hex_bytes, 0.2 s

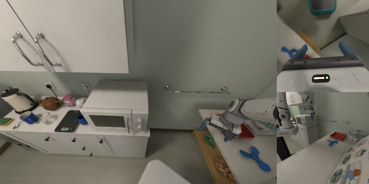R 426 526 234, 0 100 0, -82 0 57, 110. Base. Head 35 42. Camera 795, 0 67 74, 100 0 0

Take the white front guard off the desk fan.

7FF7F48037FE7FB81C000877803826800800
